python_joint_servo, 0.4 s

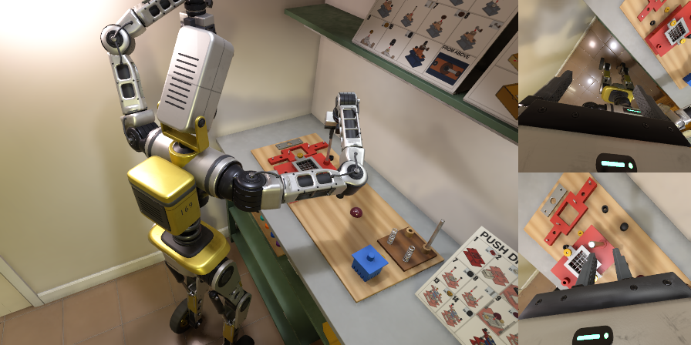R joints 83 43 -62 81 78 -90 7, 582 -242 261, 33 17 -93, 46 -89 0, 30. L joints 168 25 -135 71 151 -115 31, 343 212 567, 0 0 -100, 0 -100 0, 110. Torso joints 477. Base. Camera -439 -603 987, 61 44 -66, 59 -81 0
right.servo_j([1.445, 0.752, -1.083, 1.406, 1.356, -1.567, 0.117])
right.gripper.move(0.030)
left.servo_j([2.928, 0.437, -2.351, 1.238, 2.633, -2.012, 0.549])
left.gripper.move(0.110)
torso.move(0.477)
base.move(0.000, 0.000, 0.000)

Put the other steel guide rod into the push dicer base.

right.servo_j([1.382, 1.076, -1.060, 1.675, 1.366, -1.564, 0.386])
